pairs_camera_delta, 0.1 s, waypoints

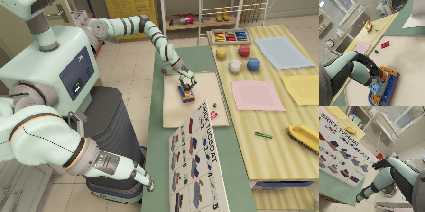R -67 160 401, 11 66 74, 97 9 -22, 81, tips 13 -10 103, 18 89 104, 3 90 105. L 147 -102 962, 11 72 69, -94 -15 31, 25, tips 13 -20 104, 20 -57 105, 5 -57 105. Base. Camera 748, -11 -67 -74

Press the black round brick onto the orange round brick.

R: position x=+0 y=+1 z=+0 rotation rx=+0.0 ry=+0.2 rz=-0.2 | L: position x=+1 y=+2 z=+1 rotation rx=+0.4 ry=-0.1 rz=+0.1 grip=-14 thumb thumb_x=+1 thumb_y=-16 thumb_z=-4 index index_x=-1 index_y=+9 index_z=-2 middle middle_x=+0 middle_y=+5 middle_z=-1 | base forward=+0 left=+0 turn_left=+0.0
